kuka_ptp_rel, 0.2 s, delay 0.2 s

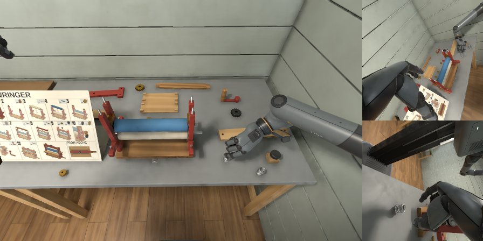R joints 34 67 -51 96 128 -68 -135, 475 -192 89, 28 49 -82, -76 64 13, 26, tips 17 17 123, 26 75 125, 6 44 75, -13 40 67. L joints 4 78 53 127 113 -104 8, 370 349 525, 1 -1 -100, -82 57 -1, 96, tips 17 13 122, 29 -106 123, 6 -107 125, -18 -107 121. Torso joints 691. Base. Head 0 50. Camera 126 0 681, 64 0 -77, 0 -100 0

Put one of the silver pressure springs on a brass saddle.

R: PTP_REL {A1 -0.70, A2 -1.79, A3 -0.40, A4 -2.17, A5 -0.95, A6 0.03, A7 -1.43}
R: GRIP(25.6)
